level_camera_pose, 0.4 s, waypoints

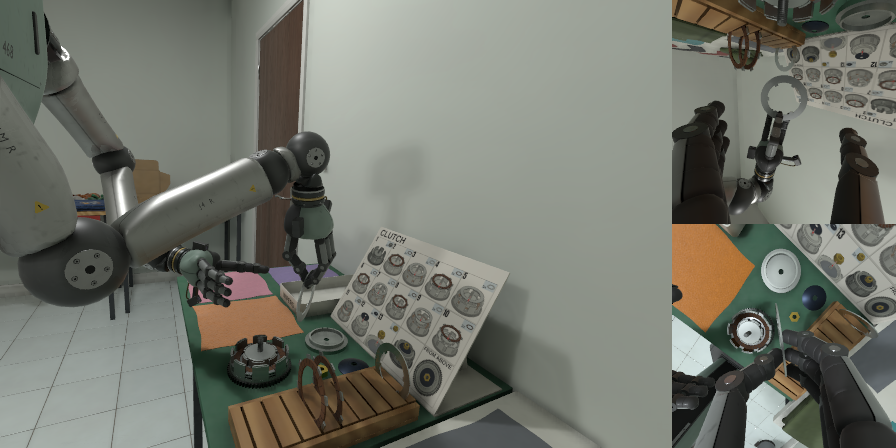R -38 229 638, 5 98 17, 96 0 -29, 0, tips 0 -9 144, 23 6 147, 0 7 146, -23 7 146. L -177 267 689, 95 10 -29, 29 1 96, 126, tips 0 76 145, 23 -74 146, 0 -74 147, -23 -74 147. Base. Camera 458, 1 19 98, 100 -7 0
R491557409505598517596500471000t500500500i500500500m500500500r500500500 L456567422595510471529501596126t500500500i500500500m500500500r500500500 B500500500

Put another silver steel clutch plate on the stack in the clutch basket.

Rt500509496i500495497m500496498r500496498 L488569412596512474526502596126r500501500
